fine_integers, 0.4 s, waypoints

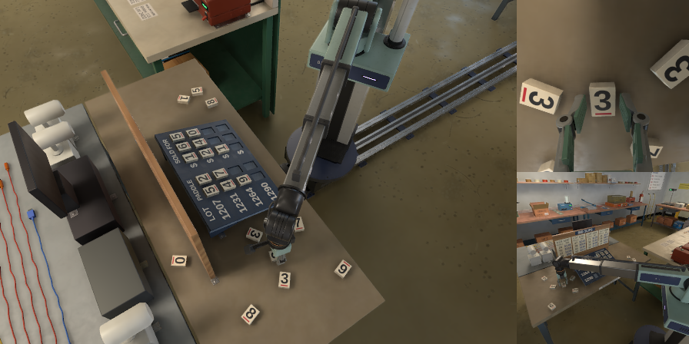R 925 87 25, 0 0 -100, -69 -72 0, 46. Base. Camera 1271 192 1100, -47 -23 -85, -44 90 0
92488,8664,2483,-29140,11688,44,4590,0,0,0

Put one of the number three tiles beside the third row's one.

92457,8642,2406,-29137,11688,36,586,1,0,-4
